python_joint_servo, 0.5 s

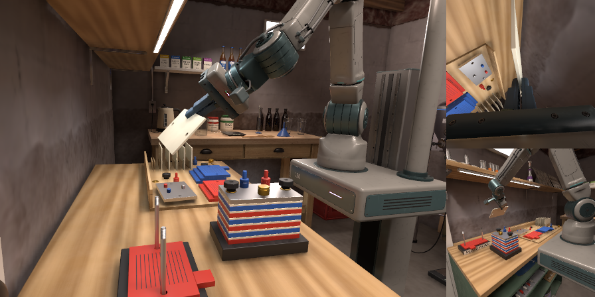R joints -40 19 -9 115 -71 54 -2, 566 111 1143, 62 -55 -56, 73 14 67, 3. Torso joints 590. Base. Camera 680 757 1180, -28 -95 -17, -96 27 4
arm.servo_j([-0.702, 0.336, -0.161, 2.015, -1.242, 0.935, -0.044])
arm.gripper.move(0.003)
torso.move(0.590)
base.move(0.000, 0.000, 0.000)

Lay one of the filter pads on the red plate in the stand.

arm.servo_j([-0.961, 0.695, -0.202, 1.786, -1.418, 1.176, 0.581])
arm.gripper.move(0.000)
